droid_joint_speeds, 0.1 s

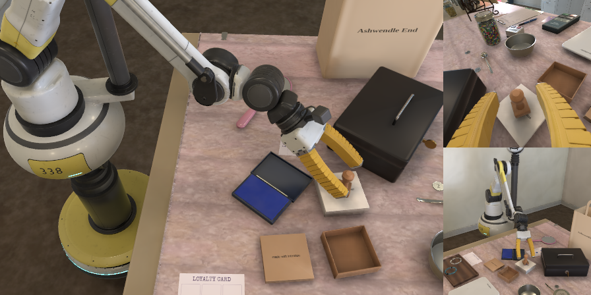R joints -64 38 136 -18 38 -158, 408 677 82, 51 62 -59, 78 -63 0, 66. Torso joints 115. Camera 789 372 739, -60 7 -79, 14 99 -2

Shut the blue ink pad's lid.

[-0.03, -0.19, -0.01, -0.03, 0.01, 0.04, 0.41, 0.000]
